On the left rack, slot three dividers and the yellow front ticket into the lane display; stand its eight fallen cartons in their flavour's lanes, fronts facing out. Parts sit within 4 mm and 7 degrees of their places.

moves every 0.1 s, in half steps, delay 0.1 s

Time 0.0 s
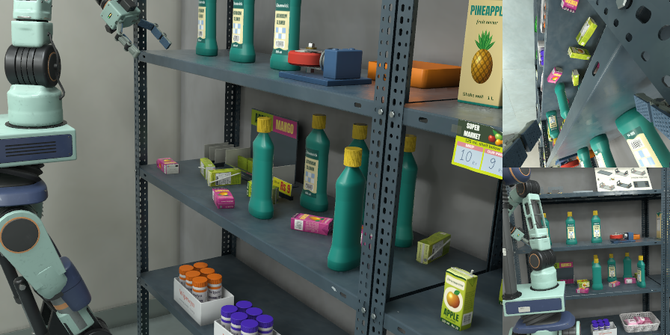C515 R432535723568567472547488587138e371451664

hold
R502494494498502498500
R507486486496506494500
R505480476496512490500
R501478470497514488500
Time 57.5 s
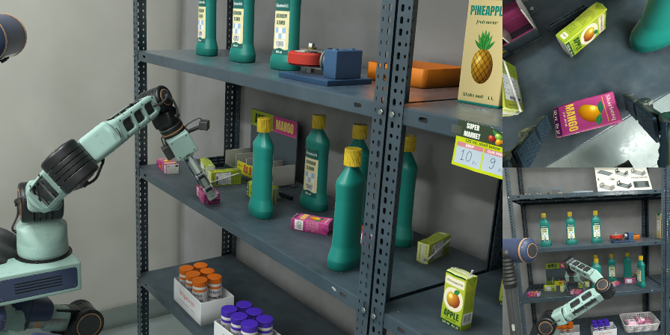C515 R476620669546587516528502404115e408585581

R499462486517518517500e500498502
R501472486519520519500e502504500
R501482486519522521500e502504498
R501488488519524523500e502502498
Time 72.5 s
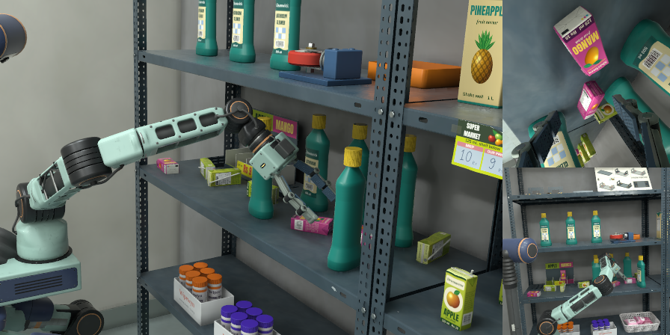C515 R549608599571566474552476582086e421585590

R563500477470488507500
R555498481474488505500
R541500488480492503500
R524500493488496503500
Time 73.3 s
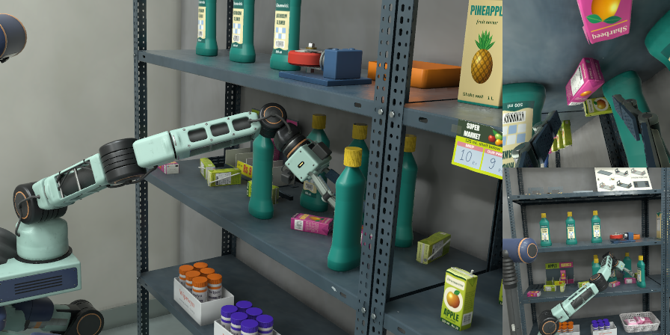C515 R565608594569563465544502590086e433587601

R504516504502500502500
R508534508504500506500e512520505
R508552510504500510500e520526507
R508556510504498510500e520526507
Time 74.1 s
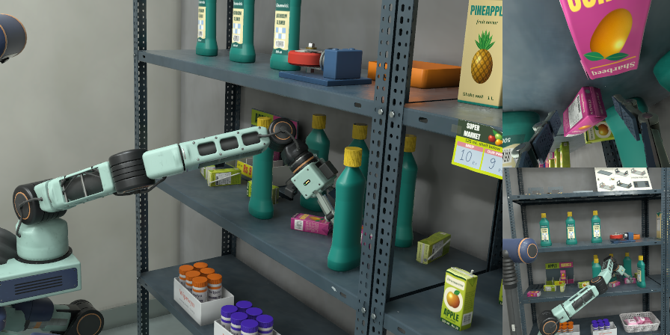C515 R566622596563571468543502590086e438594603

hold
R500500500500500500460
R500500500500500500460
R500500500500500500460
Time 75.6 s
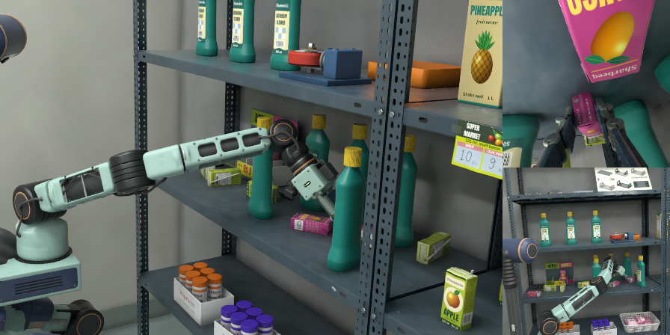C515 R566622596563571469543502590030e438594603

Re508530492
R500502500e512534495
Re512530499
hold
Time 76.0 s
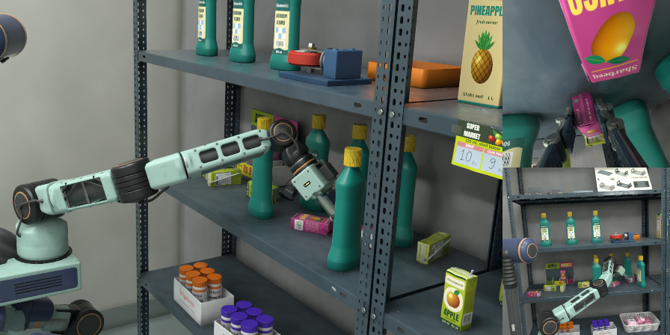C515 R566622596563571469542502590030e440601601

hold
hold
R498490500502502500500
R492476500504504500500
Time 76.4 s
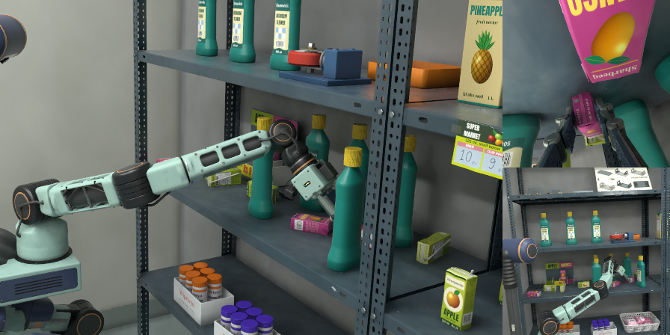C515 R566621596563571469543502590030e440601602

R480466501510508496500
R470464505514514493500e479492477
R458466504521520489500e470492463
R452472508525522487500e466492458
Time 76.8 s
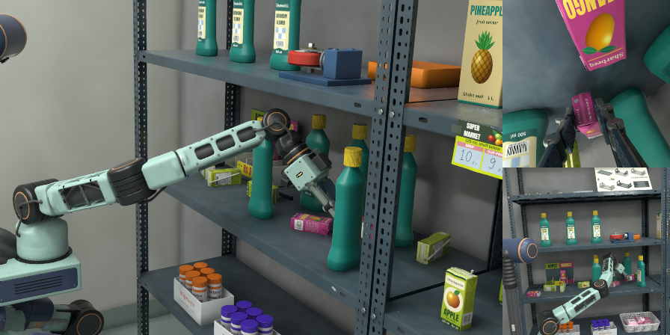C515 R560615597563571470551490585030e436598598

R446476507527524487500
R445482513527524487500
R443486517527524487500
R441492519527524489500e462504462
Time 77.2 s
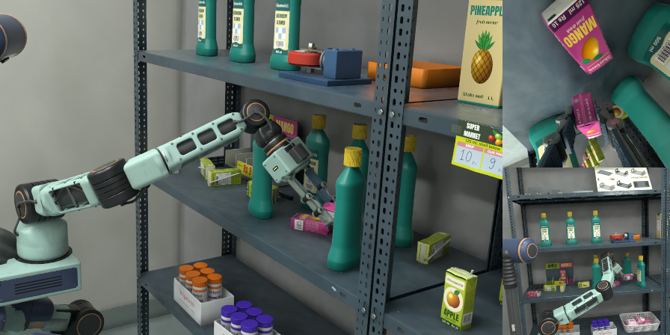C515 R546610599565571473565467568030e427597588

R441496521526524491500e466508466
R441496521528524491500e469508471
R441496523528526491500e471506475
R441496523528526491500e471506477
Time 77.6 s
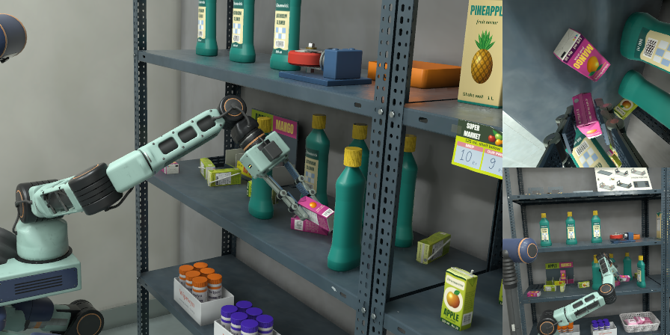C515 R535610603566571475572451550030e420599581

R441496525526524491500e473506479
R443496525526524491500e475506481
R443496527528526493500e477504483
R443496527528526493500e481504485
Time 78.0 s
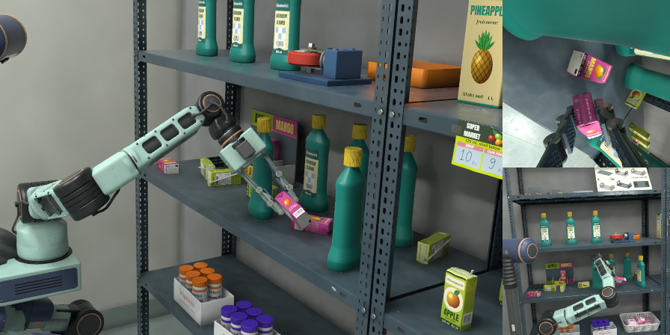C515 R522609609566572477575439524030e414600577

R445496527526526493500e477496487
R445496529526526493500e466478490
R445496529526526493500e466478490
R446494532526526493500e464474492
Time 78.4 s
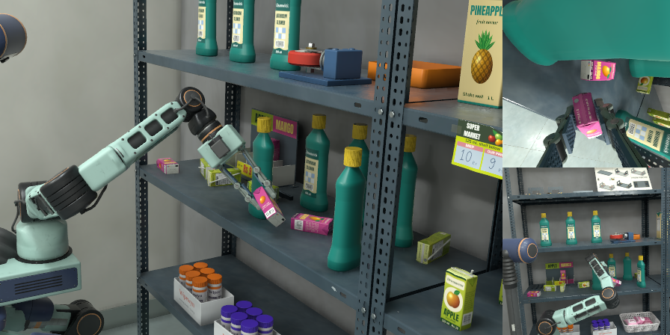C515 R510608615566572478573432497030e408597574

R450496534526526493500e462468496
R450494536526526491500
R458496540526524493500e482480501
R466496546528524493500e480464509
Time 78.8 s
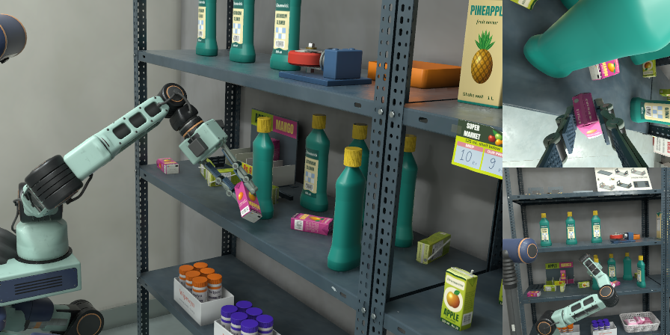C515 R499608622566572479566431469030e401592574

R471494553528526493500e487462513
R475494555526526491500
R481496557526524493500
R481496557526524493500
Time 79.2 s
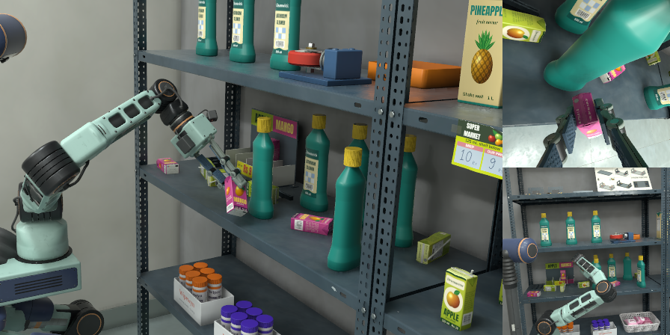C515 R494607634566572481553436444030e401585577

R483496559528526493500
R485496559528526491500e523482523
R485496559526524491500e525482525
R485496561526524493500
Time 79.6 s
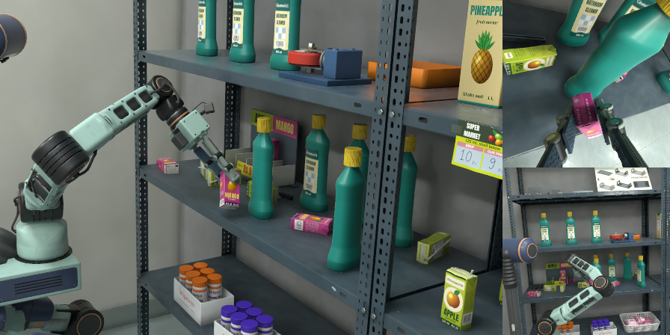C515 R490606647567572483537447423030e405581582

R485496561526524493500
R487496561528526493500
R485496561528526493500
R485496559526526493500
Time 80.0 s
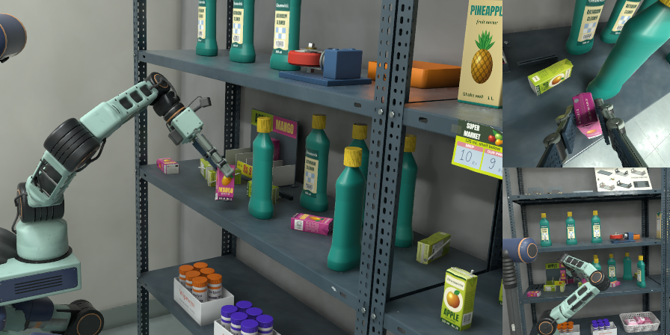C515 R486605662568572485515466407030e409574590

R485496559526524491500e520478537
R487498559528524493500
R487502559528524493500
R487502561526524493500
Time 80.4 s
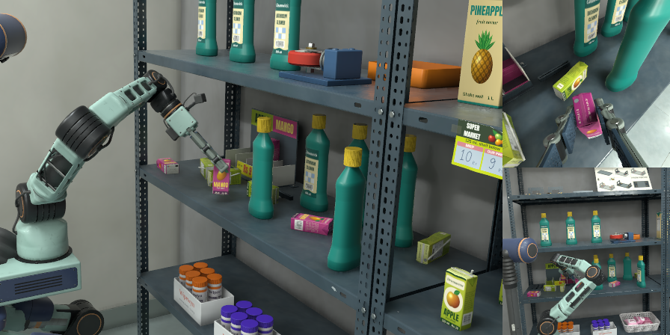C515 R484605673569571486498483402030e413569598

R487506555524524493500
R488512547520520495500
R490516536514514497500
R495516524510510498500
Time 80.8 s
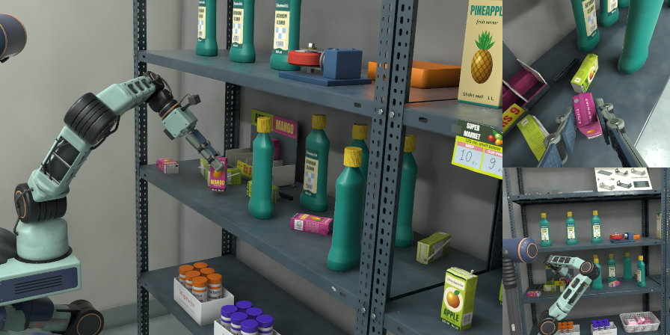C515 R481608684570570486482498402030e415564607

R497516512
R498514504502502500500
R500508500
hold
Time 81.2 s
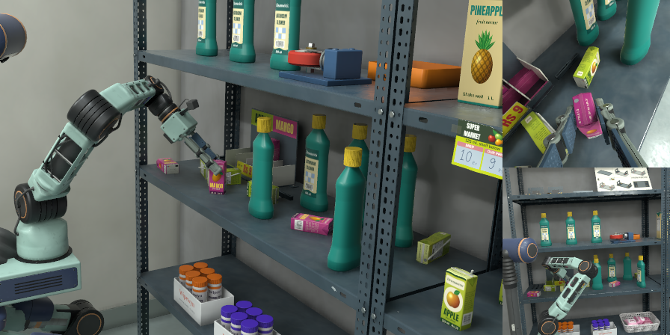C515 R481610685570570485480500402030e416563608

hold
R500500500
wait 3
R500500500500500500540
R500500500500500500540
R500500500500500500540
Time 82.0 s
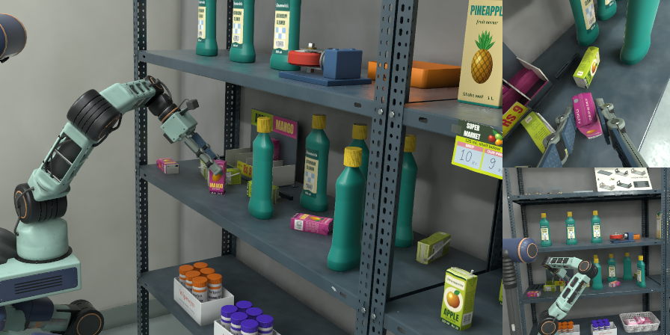C515 R481610685570570485480500402040e415563608

R500500500500500500536
hold
hold
hold
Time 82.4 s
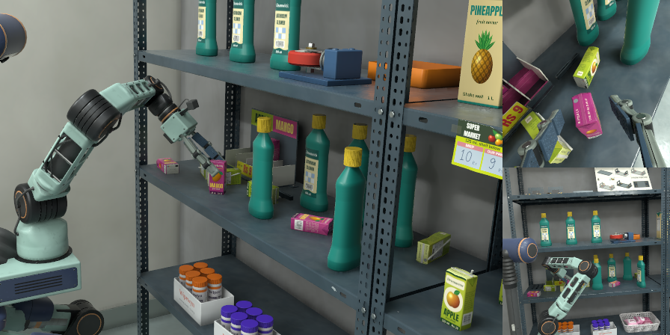C515 R481610685570570485480500402076e415563608

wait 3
Re492494500
Re468476504
Re447460512
R500498500e439456515
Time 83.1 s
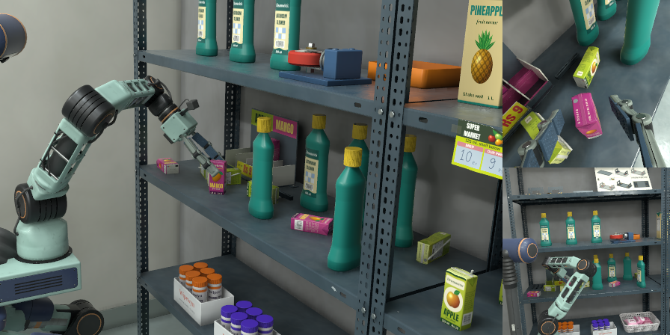C515 R481610685570570485480500402076e409558610

R500498500e439458519
Re441462521
Re459476514
Re484492503
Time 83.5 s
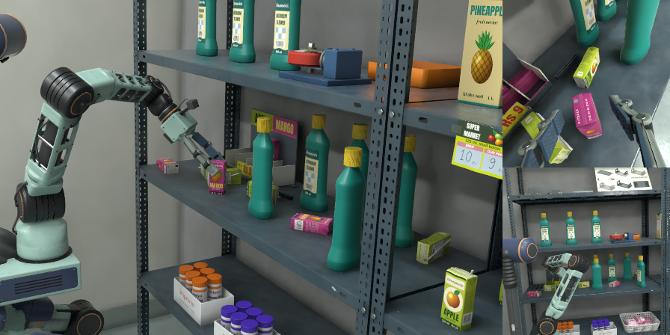C515 R481610685570570485480500402076e399551614

Re492496500
Re492496502
hold
hold
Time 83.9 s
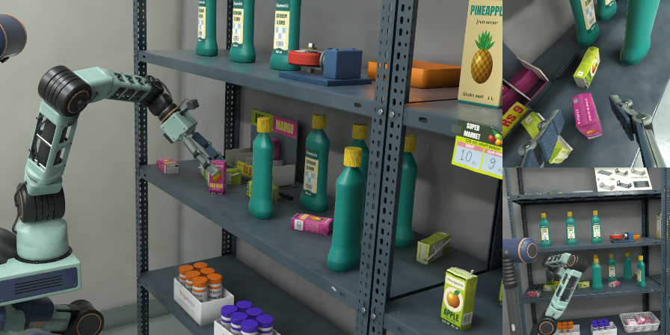C515 R481610685570570485480500402076e398551614

R500500500502494500500
R500502498502488498500
R502502496504482496500
R502500498504476496500
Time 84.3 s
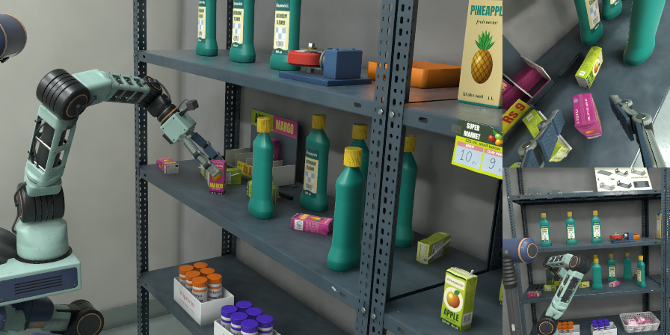C515 R481611685571570492488502401076e398554608

R500498496506470496500
R500496496506464494500
R502496494506462492500
R502498496506464492500
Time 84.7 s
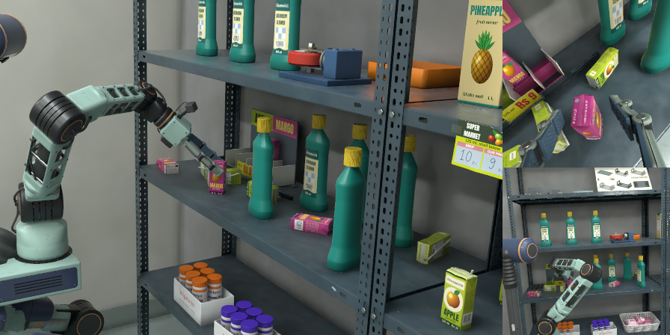C515 R481610684573566517517507402076e399567591

R502498496506464494500
R502498496506464494500
R502498494506464492500
R500498494504464492500
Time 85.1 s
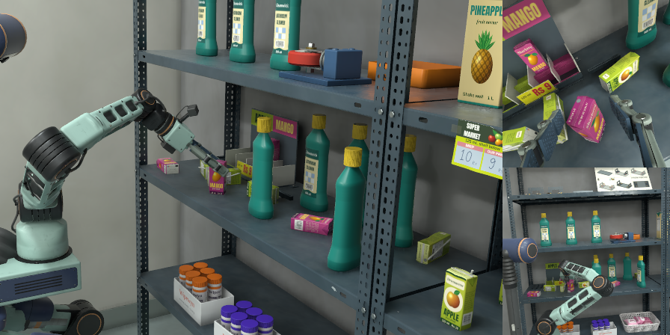C515 R481609683569562537540509409076e400584577

R500498496504464492500
R502498496506464492500
R502500496506464492500
R502498494506464490500e523596481
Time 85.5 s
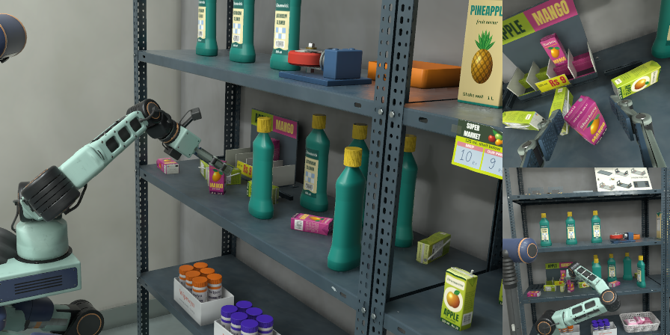C515 R482609683560556558564510424076e402603569

R500498494504464490500
R500500494504464490500
R500500498504464490500
R502500496504464490500e535576512
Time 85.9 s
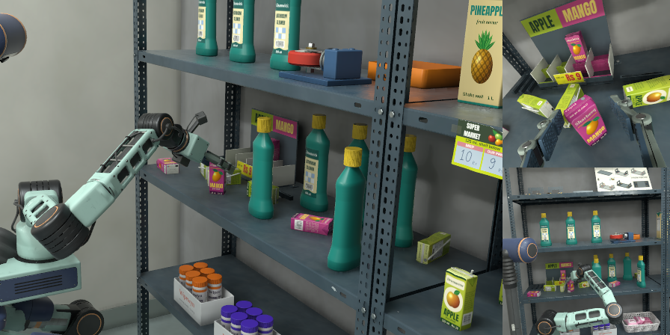C515 R482608681545549574583508445076e407622568

R502498496506464490500
R500498494506464490500
R500500496505468488500e518530511
R500500496504472490500e510504506
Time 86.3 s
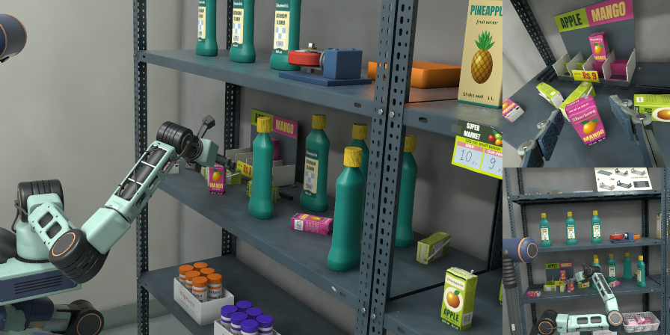C515 R482608680525542587596502471076e414634572

R500498496502480492500e504496502
R502498498502486494500e504494502
hold
R500500500500498500500
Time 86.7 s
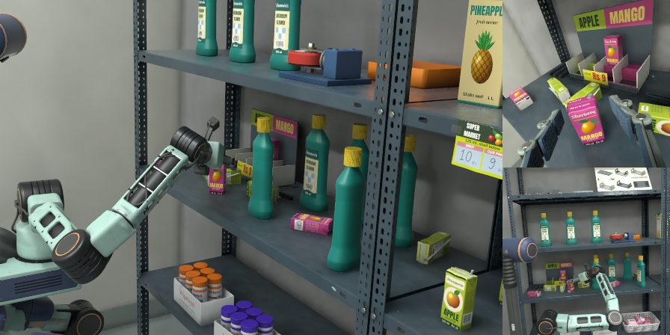C515 R482607680518540590598499480076e415634572

hold
hold
R496502504
R494502508
R496502506
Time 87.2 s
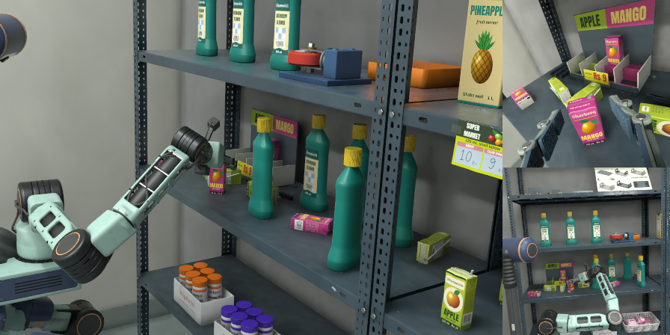C515 R481607680518540590598499480076e415634572

hold
hold
R500500500500500500467
hold
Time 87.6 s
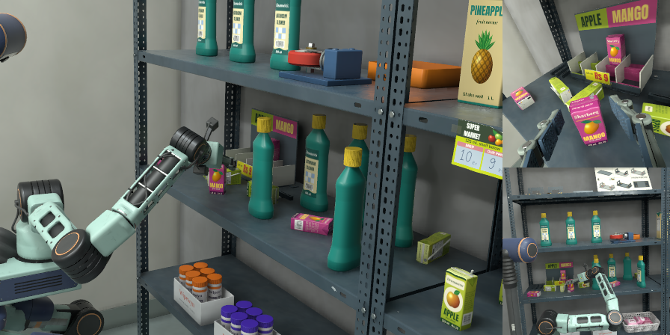C515 R481608681518540590598499480074e415634572

hold
hold
hold
hold
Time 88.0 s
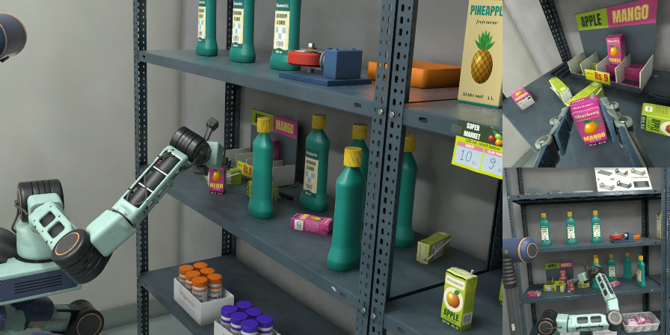C515 R481608681518540590598499480045e415634572

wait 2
R502488502
R506476506500504500500
R519464515502512500500
R535458524502520500500
